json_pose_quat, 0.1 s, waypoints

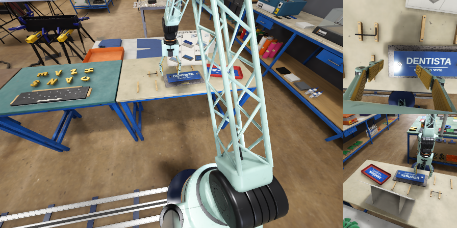R 900 81 972, 0 0 -100, -8 -100 0, 122. Base. Camera 52 199 1565, 57 -9 -81, -15 -99 0
{"arm": {"position": [0.900, 0.081, 0.972], "rotation": [0.000, -0.999, 0.040, -0.001], "gripper": 0.122}, "base": [0.000, 0.000, 0.000]}

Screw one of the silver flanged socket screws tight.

{"arm": {"position": [0.900, 0.082, 0.966], "rotation": [0.003, -0.999, 0.044, -0.002], "gripper": 0.082}}
